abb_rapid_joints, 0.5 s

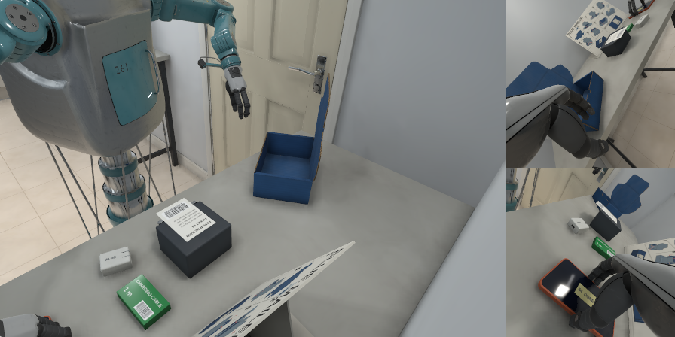R joints 37 84 -76 53 158 -63 -116, 298 -615 15, 0 0 -100, 61 80 0, 67, tips 15 6 125, 21 87 126, 4 88 125. L joints 73 63 -90 134 44 -46 32, 393 148 126, 14 -3 -99, -63 77 -11, 52, tips 15 -14 124, 21 -80 126, 4 -81 125. Torso joints 362. Base. Camera 678 -734 555, -20 79 -58, 96 27 3
T_ROB_R: MoveAbsJ [37.4,84.2,-75.9,52.8,157.8,-63.4,-116.4], vmax, fine, tool0;
T_ROB_R: g_MoveTo 66.8;
T_ROB_R: Set_thumb [15.3,5.5,124.6];
T_ROB_R: Set_index [21.3,87.2,125.6];
T_ROB_R: Set_middle [3.7,87.5,125.2];
T_ROB_L: MoveAbsJ [73.3,63.2,-89.7,133.9,43.9,-46.1,31.6], vmax, fine, tool0;
T_ROB_L: g_MoveTo 51.5;
T_ROB_L: Set_thumb [14.6,-13.9,124.2];
T_ROB_L: Set_index [20.9,-80.1,125.5];
T_ROB_L: Set_middle [4.0,-80.6,125.1];
Set_torso [362.0];
Set_base [0.0,0.0,0.0];

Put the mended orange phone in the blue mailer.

T_ROB_R: MoveAbsJ [39.8,94.5,-72.4,66.7,153.8,-61.4,-106.5], vmax, fine, tool0;
T_ROB_R: g_MoveTo 51.8;
T_ROB_R: Set_thumb [17.2,40.2,119.4];
T_ROB_R: Set_index [20.9,65.5,123.6];
T_ROB_R: Set_middle [3.8,73.9,123.0];
T_ROB_L: MoveAbsJ [73.3,63.3,-89.7,133.9,43.9,-46.0,31.6], vmax, fine, tool0;
T_ROB_L: g_MoveTo 51.4;
T_ROB_L: Set_thumb [14.7,-13.7,124.2];
T_ROB_L: Set_index [20.9,-80.3,125.5];
T_ROB_L: Set_middle [4.1,-80.7,125.0];
